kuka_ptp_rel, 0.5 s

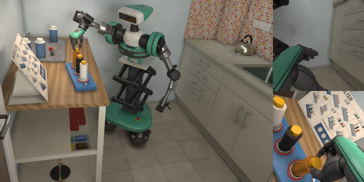R joints 138 48 -100 103 80 -82 62, 594 -174 1012, 1 -3 -100, 99 -13 2, 14, tips 16 27 124, 16 67 125, 6 45 63, -10 43 55, -22 42 51. L joints -7 35 -39 60 59 -100 -125, -112 350 433, -77 32 -55, 60 63 -48, 96, tips 15 12 123, 21 -106 124, 4 -106 125, -13 -107 122, -28 -104 102. Torso joints 130. Base. Camera 1761 849 1532, -80 -37 -47, -47 88 12

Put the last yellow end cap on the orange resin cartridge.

R: PTP_REL {A1 -0.67, A2 0.27, A3 -0.20, A4 0.73, A5 -0.76, A6 0.47, A7 0.65}
R: GRIP(0.0)
L: PTP_REL {A1 -0.04, A2 0.04, A3 0.02, A4 0.07, A5 0.01, A6 0.02, A7 0.00}
